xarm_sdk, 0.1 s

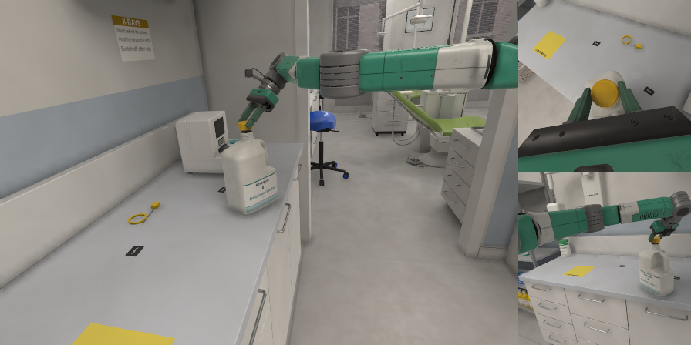R 652 -213 1196, 52 50 -69, 69 -72 -1, 47. Base. Camera 374 656 1399, 25 -89 -38, -97 -24 -8
arm.set_servo_cartesian([651.9, -212.8, 1195.8, -179.5, -46.0, 43.4])
arm.set_gripper_position(360)
base.move(0.0, 0.0, 0.0)

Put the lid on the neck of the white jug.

arm.set_servo_cartesian([651.4, -213.1, 1189.0, -179.6, -46.0, 43.5])
arm.set_gripper_position(259)
